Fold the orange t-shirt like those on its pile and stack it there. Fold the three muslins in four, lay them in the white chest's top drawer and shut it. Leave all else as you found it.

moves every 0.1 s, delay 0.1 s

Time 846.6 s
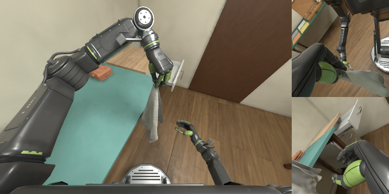C548 R553654327410513542542500591033t515523624i521571626m504571625r488571621l473573609e579625214 L511567330500600500435500576000t513459624i521451625m504449628r487453622l472451609e438545316 E500548

hold
R498499499
L499499498
hold
hold
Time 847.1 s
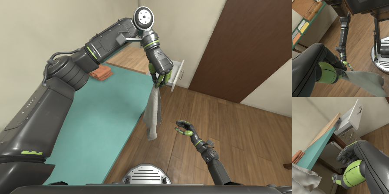C548 R552654327410513542542500591033t515523624i521571626m504571625r488571621l473573609e579625214 L511567330500600500435500576000t513459624i521451625m504449628r487453622l472451609e438545316 E500548

hold
hold
hold
hold
hold
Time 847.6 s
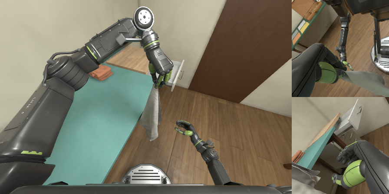C548 R552654327410513542542500591033t515523624i521571626m504571625r488571621l473573609e579625214 L511567330500600500435500576000t513459624i521451625m504449628r487453622l472451609e438545316 E500548

hold
hold
hold
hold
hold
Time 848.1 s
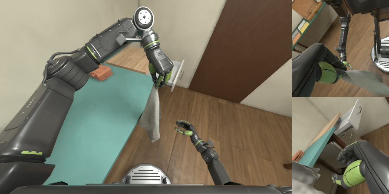C548 R552654327410513542542500591033t515523624i521571626m504571625r488571621l473573609e579625214 L511567330500600500435500576000t513459624i521451625m504449628r487453622l472451609e438545316 E500548

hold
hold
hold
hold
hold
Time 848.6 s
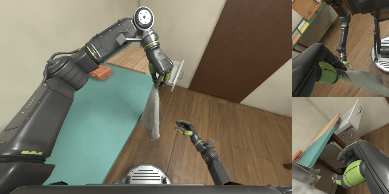C548 R552654327410513542542500591033t515523624i521571626m504571625r488571621l473573609e579625214 L511567330500600500435500576000t513459624i521451625m504449628r487453622l472451609e438545316 E500548

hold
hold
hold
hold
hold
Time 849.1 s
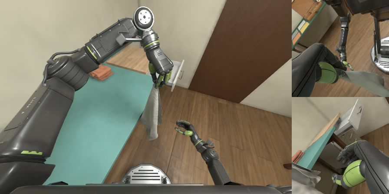C548 R552654327410513542542500591033t515523624i521571626m504571625r488571621l473573609e579625214 L511567330500600500435500576000t513459624i521451625m504449628r487453622l472451609e438545316 E500548

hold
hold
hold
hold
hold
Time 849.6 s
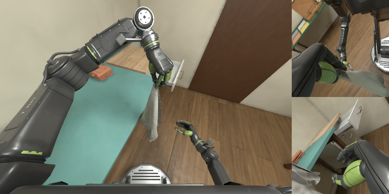C548 R552654327410513542542500591033t515523624i521571626m504571625r488571621l473573609e579625214 L511567330500600500435500576000t513459624i521451625m504449628r487453622l472451609e438545316 E500548

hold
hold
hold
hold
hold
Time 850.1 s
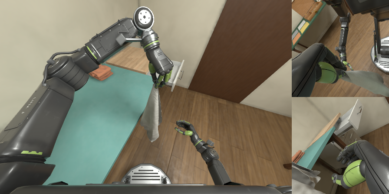C548 R552654327410513542542500591033t515523624i521571626m504571625r488571621l473573609e579625214 L511567330500600500435500576000t513459624i521451625m504449628r487453622l472451609e438545316 E500548

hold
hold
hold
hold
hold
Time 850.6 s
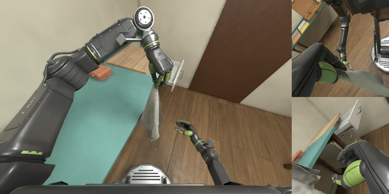C548 R552654327410513542542500591033t515523624i521571626m504571625r488571621l473573609e579625214 L511567330500600500435500576000t513459624i521451625m504449628r487453622l472451609e438545316 E500548

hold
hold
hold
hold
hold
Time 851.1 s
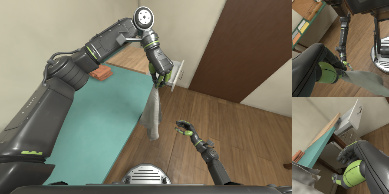C548 R552654327410513542542500591033t515523624i521571626m504571625r488571621l473573609e579625214 L511567330500600500435500576000t513459624i521451625m504449628r487453622l472451609e438545316 E500548

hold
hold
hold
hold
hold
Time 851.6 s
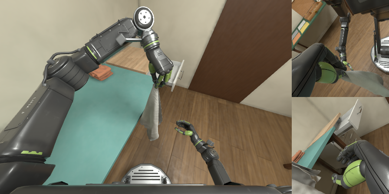C548 R552654327410513542542500591033t515523624i521571626m504571625r488571621l473573609e579625214 L511567330500600500435500576000t513459624i521451625m504449628r487453622l472451609e438545316 E500548

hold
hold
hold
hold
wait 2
R496498501
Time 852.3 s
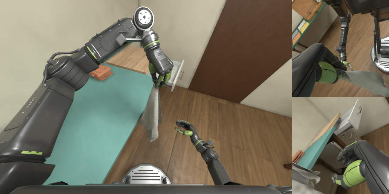C548 R552654327410513542542500591033t515523624i521571626m504571625r488571621l473573609e579625214 L511567330500600500435500576000t513459624i521451625m504449628r487453622l472451609e438545316 E500548

R492497503
R487497505500501499500
R485496506
R484496507500501500500
R484496507500501500500
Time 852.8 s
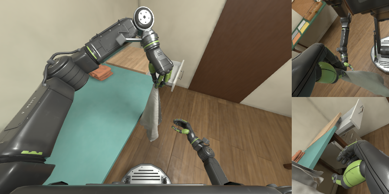C548 R547653330411514543543500590033t515523624i521571626m504571625r488571621l473573609e577626215 L511567330500600500435500576000t513459624i521451625m504449628r487453622l472451609e438545316 E500548

R483496507500501500500
R483496507500502500500
R484496506
R485496506500501499500
R487497505
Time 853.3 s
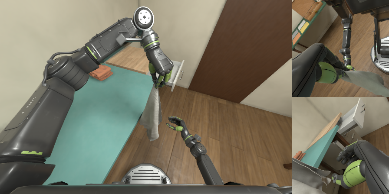C548 R538652334412514545545500589033t515523624i521571626m504571625r488571621l473573609e574627218 L511567330500600500435500576000t513459624i521451625m504449628r487453622l472451609e438545316 E500548

R491498503
hold
hold
R499499499
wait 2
R498499500500501500500
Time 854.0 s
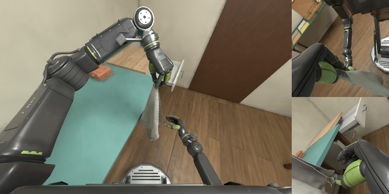C548 R535651336412514545546500589033t515523624i521571626m504571625r488571621l473573609e573628219 L511567330500600500435500576000t513459624i521451625m504449628r487453622l472451609e438545316 E500548

R496498502
R493498503500501500500
R492499503500501500500
R491499503500501500500
R492498504500501500500
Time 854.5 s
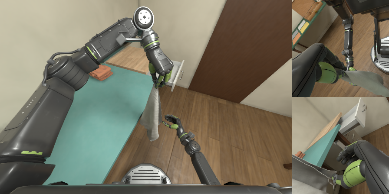C548 R532651337413514547547500588033t515523624i521571626m504571625r488571621l473573609e572628220 L511567330500600500435500576000t513459624i521451625m504449628r487453622l472451609e438545316 E500548

R492499504500501500500e499501505
R491499503500501500500e498501504
R492499503500502500500e496502503
R492499504 L499499499
R491499504500501500500
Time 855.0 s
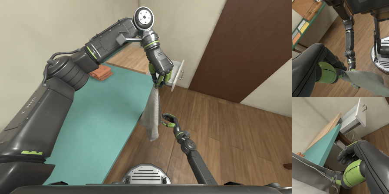C548 R529651340414514549549500587033t515523624i521571626m504571625r488571621l473573609e570629222 L511567330500600500435500576000t513459624i521451625m504449628r487453622l472451609e438545316 E500548

R492499503500501500500
R492499503500501500500
R492499504500501500500
R492499504500501500500
R492499503500501500500
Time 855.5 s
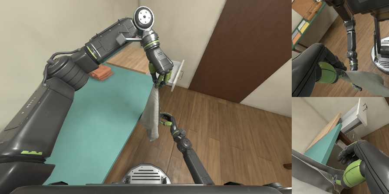C548 R524651342415514551551501586033t515523624i521571626m504571625r488571621l473573609e567630224 L511567330500600500435500576000t513459624i521451625m504449628r487453622l472451609e438545316 E500548

R493499502
R496499502500501499500
R498499501
hold
hold
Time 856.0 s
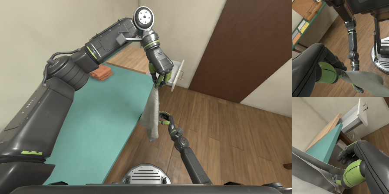C548 R522651344416515552552500585033t515523624i521571626m504571625r488571621l473573609e566631226 L511567330500600500435500576000t513459624i521451625m504449628r487453622l472451609e438545316 E500548

hold
R499499499
R498499500
R496499500
R496500501
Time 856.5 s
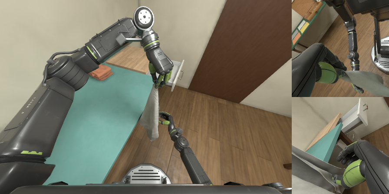C548 R521651344416515552552500585033t515523624i521571626m504571625r488571621l473573609e566631226 L511567330500600500435500576000t513459624i521451625m504449628r487453622l472451609e438545316 E500548

R496500501
R496499501
R496499501
hold
hold
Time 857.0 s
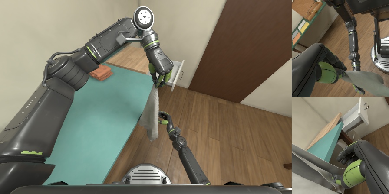C548 R519651345416515552552500585033t515523624i521571626m504571625r488571621l473573609e564631227 L511567330500600500435500576000t513459624i521451625m504449628r487453622l472451609e438545316 E500548

hold
Rt500506500i500494500m500496500r500496500l500495500
hold
Rt500506500i500494500m500496500r500496500l500495500
Rt500505500i500494500m500495500r500496500l500495500
Rt500504500i500494500r500496500l500495500
Rt500504500i500493500m500495500r500496500l500495500
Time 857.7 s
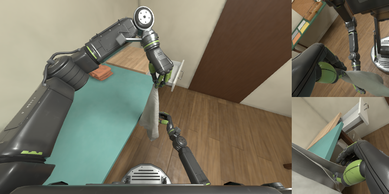C548 R519651345416515552552500585020t515529624i521564626m504566625r488566621l473567609e564631227 L511567330500600500435500576000t513459624i521451625m504449628r487453622l472451609e438545316 E500548

Rt500504500i500493499m500495500r500496500l500495500
Rt500504500i500493499m500495500r500496500l500495500
Rt500505500i500494500m500495500r500496500l500495500
Rt500505500i500496500m500495500r500496500l500495500
Rt500505500i500495500m500495500r500496500l500495500
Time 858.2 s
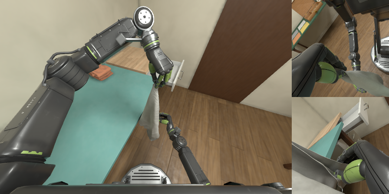C548 R519651345416515552552500585005t515535625i521554625m504558625r488560621l472559609e564631227 L511567330500600500435500576000t513459624i521451625m504449628r487453622l472451609e438545316 E500548

Rt500505500i500494499m500495500r500496500l500495500
Rt500506500m500495500r500496500l500495500
Rt500508499m500495500r500496500l500495500
Rt500504499i500498500m500494500r500496500l500496500
Rt501509497i500496499m500498499r500493500
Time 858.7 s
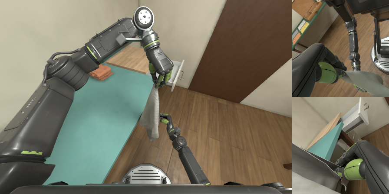C548 R519651345416515552552500585000t514538626i521550625m504551626r488554621l472552609e564631227 L511567330500600500435500576000t513459624i521451625m504449628r487453622l472451609e438545316 E500548

Rt501515495i499492497m501497498
Rt502522492i499488495m501496497
Rt502522492
Ri498488495
hold
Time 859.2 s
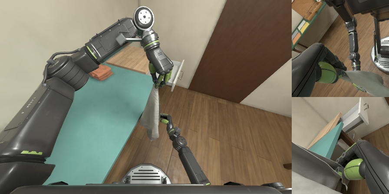C548 R519651345416515552552500585000t515540625i523550626m504550626r488547621l472549609e564631227 L511567330500600500435500576000t513459624i521451625m504449628r487453622l472451609e438545316 E500548

hold
hold
hold
hold
hold
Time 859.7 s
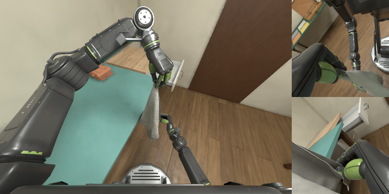C548 R519651345416515552552500585000t514541625i521551626m504550626r488547621l472549609e564631227 L511567330500600500435500576000t513459624i521451625m504449628r487453622l472451609e438545316 E500548

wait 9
R501493499502497500500 L496494500501498499500
R502487499503494499500 L493488502502495497500
R503481499503491498500 L489483503503492496500
R504478499504488497500 L487481504504490495500
R505476499504487497500 L487480505504489495500
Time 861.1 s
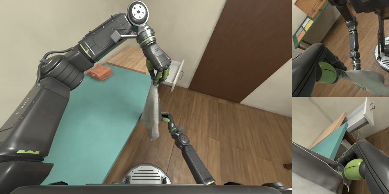C548 R520647345412514545545497589000t514541625i521551626m504551626r488547621l472549609e572630229 L509563331504600503430501572000t513459624i521451625m504449628r487453622l472451609e434544316 E500548

R504477498504487498500 L486481504503490495500
R503477498504488498500e531487517 L486483504502490495500
R503477499503488497500e531485519 L486485504502490496500
R503476499503488496500e528485519 L486486504502491496500
R502477498503488496500 L487487504502492496500
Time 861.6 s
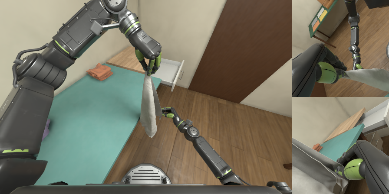C548 R522635343404517524523488597000t514541625i521551626m504551626r488547621l472549609e591623238 L502554335512599510418504557000t513459624i521451625m504449628r487453622l472451609e422542313 E500548

R502477497502488494500 L487488503502492496500
R501477497502489492500 L487489503502492496500
R501478497503490491500 L486490503502492496500
R500478496503490491500 L486490503501492497500e482497491
R499477496503490490500 L486491503501492497500
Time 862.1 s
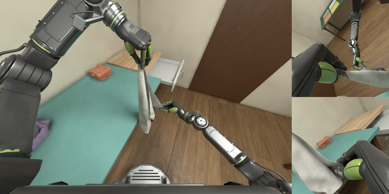C548 R523623341404528505500483598000t514541625i521551626m504551626r488547621l472549609e606612249 L495548337517597516410509543000t513459624i521450625m504449628r487453622l472451609e413542309 E500548

R499476495503491490500 L486491503501492496500
R499475495504492490500 L485491504500491496500
R498474496504492490500 L483491504500491496500
R496473496503492490500 L482491504500491496500
R495472495503493490500e509476519 L480491505500490496500
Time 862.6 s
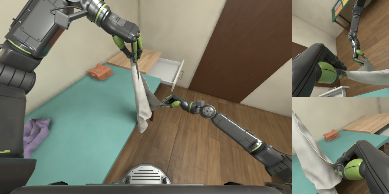C548 R523611339412546492480478595000t514541625i521551626m504551626r488547621l472549609e616598259 L487543340521596520405515528000t514458624i521450626m504449628r487453622l472451609e404541305 E500548

R494470495504493489500 L479491505500489496500
R494469494504493489500 L478491504500489495500
R493469494505494489500 L477492504500489495500
R493471494505495490500 L478493504500489496500
R495481496503497494500 L486495502500493497500
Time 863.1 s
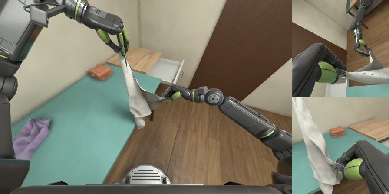C548 R521596336425564485463478590000t514541625i521551626m504552626r488547621l472549609e619587268 L476539344525594525403523509000t514458624i521450626m504450628r487453622l472451609e395543298 E500548

hold
R500499499
hold
hold
hold
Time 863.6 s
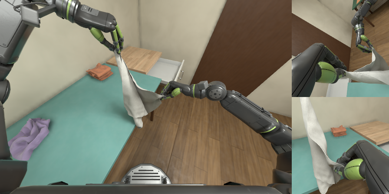C548 R520592335429568485460477589000t514541625i521551626m504552626r488547621l472549609e619585271 L473538344526593526403526503000t514458624i521450626m504450627r487453622l472451609e392543296 E500548

R496486496502500496500 L489497501500495498500
R493474494504499493500 L479496504500489496500e484501485
R490470493505499492500 L474496505500488495500
R489471493505500492500 L474497504500488496500
R489471494505500493500 L475498505499488496500
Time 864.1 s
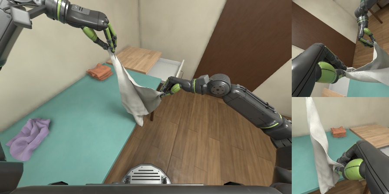C548 R517584334435575488457476587000t514541625i521551626m504552626r488547621l472549609e618581276 L466537346527592529405530491000t514458624i521450626m504450627r487453622l472451609e387544291 E500548

R489471494505500494500 L475497505499488495500
R488472494505501494500 L475497505498488495500
R487473494506501495500 L474498505498488495500
R487475494506501495500 L475498504498488495500
R487476494505502495500 L476498504498488495500
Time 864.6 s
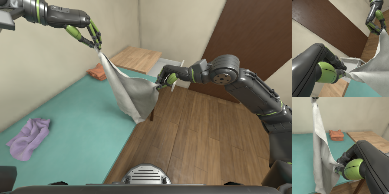C548 R511569331444583497455473585000t514541625i521551626m504552626r488547621l472549609e612574288 L452536350528590533413538468000t514458624i521449626m504450627r487453622l472451609e380547282 E500548

R486477493505503495500 L477499504498488496500
R486479493505503496500 L477501504498489496500e491500484
R486480493505503496500 L478501504498489495500
R486480493505504496500 L478501503497489495500
R486481493505505496500 L479502503497489495500
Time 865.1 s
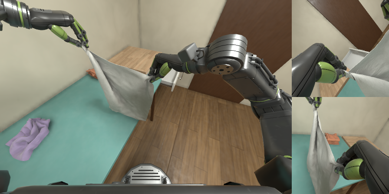C548 R504557328452587508457469585000t514541625i521551626m504552626r488547621l472549609e603564299 L439536353529589535426544449000t514458624i521449626m504450627r487453622l472451609e374547273 E500548

R486483493505505496500 L479503504498489495500
R485484493505505496500 L479503504498490496500
R486486494505505497500 L479502503498490496500
R487487494505506498500 L480501503498490495500
R488487494506507498500 L481502502498490495500
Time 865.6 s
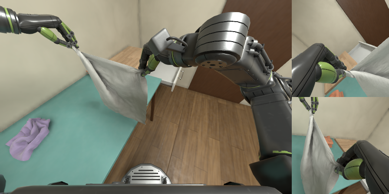C548 R496549326459589519462464586000t514541625i521551626m504552626r488547621l472549609e591553308 L428538356530588536441547435000t515458624i521449626m504450627r487453622l472451609e371549266 E500548

R487488494507508498500 L480502502498489495500
R487489494507508498500 L480502502498489495500
R487490494507509498500e473474505 L480502502499490495500
R488491495507509498500e477470502 L481502502499491496500
R491493495506507499500e483474499 L486501501499492497500
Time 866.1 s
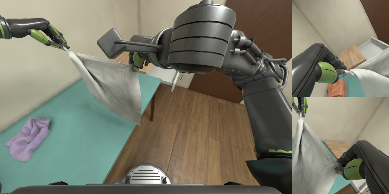C548 R488543324468587537475455585000t514541625i521551626m504552626r488547621l472549609e577540313 L415540358532586539462550422000t515458624i521449626m504450627r487453622l472451609e369550260 E500548

R495495497504505500500e488482498 L491500501499494497500
R499497498502503500500e494490499 L497499500
hold
hold
hold
